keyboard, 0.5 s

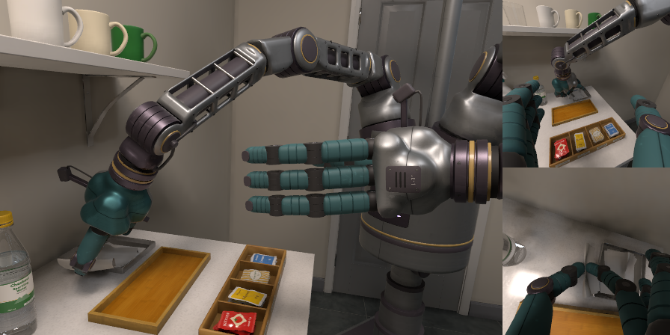R -343 361 657, -49 85 18, 0 -20 98, 0, tips 0 -17 233, 37 139 225, 0 10 236, -37 139 225. L 84 121 560, -83 13 55, 55 1 83, 202, tips 0 120 232, 37 -117 234, 0 -117 234, -37 -117 234. Camera 1320, 1 21 98, 100 -4 0

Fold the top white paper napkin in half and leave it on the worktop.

R> a6 f11 s46 i2 q9 j1
